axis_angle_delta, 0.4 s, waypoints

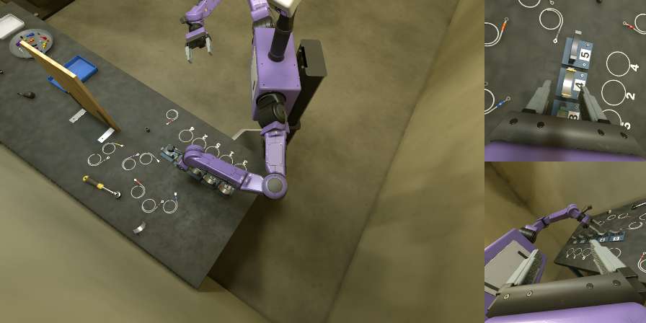R 374 -89 310, -13 99 -11, 90 7 -42, 94. L 461 339 81, 39 -25 -89, -55 -84 0, 54. Base. Camera 275 757 1132, -9 -37 -93, -100 3 8

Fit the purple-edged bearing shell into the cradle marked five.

right position: 0.0 0.0 0.0
left position: 4.7 4.5 3.7; rotation: -0.03 -0.05 1.00 15.6
base: 0.0 0.0 0.0
